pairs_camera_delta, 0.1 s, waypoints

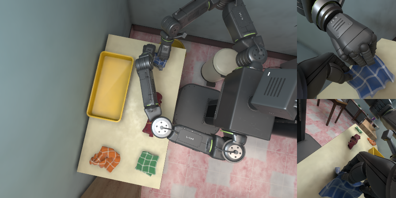R 96 -239 927, 2 -2 100, -21 98 3, 0, tips 10 30 105, 18 40 105, 1 42 106, -11 40 103, -23 40 92. L 19 -256 928, 2 -3 100, -21 98 3, 0, tips 13 -30 106, 19 -41 105, 4 -41 106, -10 -38 102, -23 -40 92. Base. Camera 995, 0 -8 -100

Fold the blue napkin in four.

R: position x=+5 y=-23 z=-21 rotation rx=+1.9 ry=+0.5 rz=+0.0 thumb thumb_x=+7 thumb_y=+32 thumb_z=-16 index index_x=-2 index_y=-17 index_z=-9 middle middle_x=+3 middle_y=-8 middle_z=-4 ring ring_x=+1 ring_y=-1 ring_z=-1 little little_x=+0 little_y=+1 little_z=+0 | L: position x=+6 y=-23 z=-21 rotation rx=-0.5 ry=-0.3 rz=+0.0 thumb thumb_x=+4 thumb_y=-34 thumb_z=-17 index index_x=-3 index_y=+16 index_z=-8 middle middle_x=+0 middle_y=+10 middle_z=-5 ring ring_x=+0 ring_y=-1 ring_z=+0 little little_x=+0 little_y=-1 little_z=+0 | base forward=+0 left=+0 turn_left=+0.0
